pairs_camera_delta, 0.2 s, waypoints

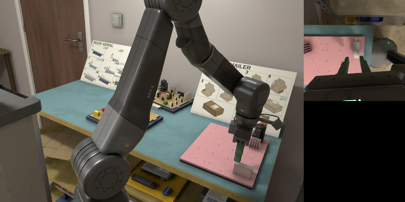R 287 178 809, -4 91 41, -46 35 -82, 32. Base. Camera 568, 3 -91 -41

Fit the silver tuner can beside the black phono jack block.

position x=+15 y=+13 z=-14 rotation rx=-0.4 ry=+4.2 rz=+1.5 | base forward=+0 left=+0 turn_left=+0.0
